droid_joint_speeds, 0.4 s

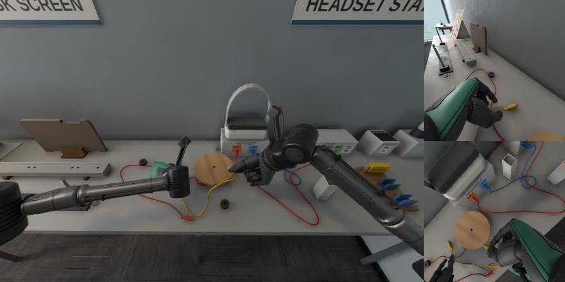R joints 35 43 -35 128 52 -90 137, 437 -69 137, 14 81 -57, 34 -58 -74, 0, tips 16 37 124, 17 55 125, 7 44 65, -10 42 58, -22 41 52. L joints 65 40 -88 113 13 -102 161, 510 148 49, 58 -15 -80, -25 -97 0, 9, tips 15 -29 125, 15 -64 126, 6 -43 74, -10 -40 66, -22 -39 60. Torso joints 261. Base. Head 0 35. Camera 135 0 522, 75 0 -66, 0 -100 0

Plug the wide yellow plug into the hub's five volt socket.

[0.00, 0.00, 0.00, 0.00, 0.00, 0.00, 0.00, 1.00, 0.000, 0.000, 0.000, 0.000, 0.000, 0.000, 0.000, 0.000, 0.000, 0.000, 0.000, 0.000, 0.000, 0.000, 0.000, -0.01, -0.17, 0.04, -0.33, -0.01, 0.13, -0.05, 0.90, 0.000, 0.000, 0.000, 0.000, 0.000, 0.000, 0.000, 0.000, 0.000, 0.000, 0.000, 0.000, 0.000, 0.000, 0.000, 0.000, 0.000, 0.000, 0.000, 0.00, 0.00]
